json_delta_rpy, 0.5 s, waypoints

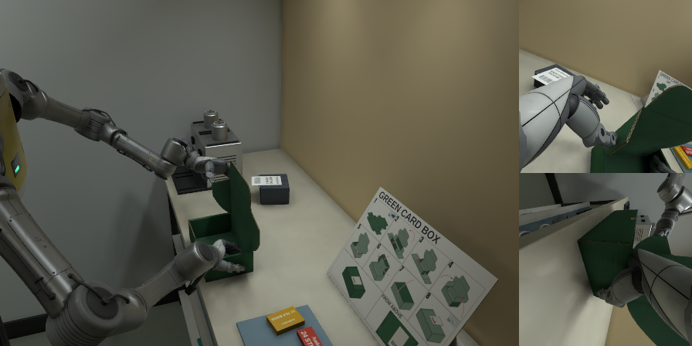R 653 -126 852, 78 2 -62, -3 100 1, 5, tips 18 44 133, 24 66 134, 6 65 134, -11 65 131. L 691 134 984, 19 -86 -47, -97 -23 3, 59, tips 13 -14 134, 25 -89 135, 6 -88 135, -11 -88 131. Base. Camera 376 -1119 1651, 29 85 -43, 95 -32 -1

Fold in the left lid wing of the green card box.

{"right": {"position": {"x": 1.9, "y": -0.2, "z": -9.2}, "rotation": {"roll": -0.2, "pitch": -2.2, "yaw": 0.1}, "grip": 0.00, "thumb": {"thumb_x": 0.9, "thumb_y": 16.1, "thumb_z": -6.0}, "index": {"index_x": -0.2, "index_y": -1.7, "index_z": -0.8}, "middle": {"middle_x": -0.1, "middle_y": -4.3, "middle_z": -1.4}, "ring": {"ring_x": 0.1, "ring_y": -2.0, "ring_z": -0.8}}, "left": {"position": {"x": -9.3, "y": -51.4, "z": -1.2}, "rotation": {"roll": -0.1, "pitch": -0.1, "yaw": -10.6}, "grip": 0.42, "thumb": {"thumb_x": 0.7, "thumb_y": -7.2, "thumb_z": -0.1}, "index": {"index_x": 0.0, "index_y": 9.8, "index_z": 0.0}, "middle": {"middle_x": 0.0, "middle_y": 8.2, "middle_z": 0.0}, "ring": {"ring_x": 0.0, "ring_y": 9.8, "ring_z": 0.0}}}
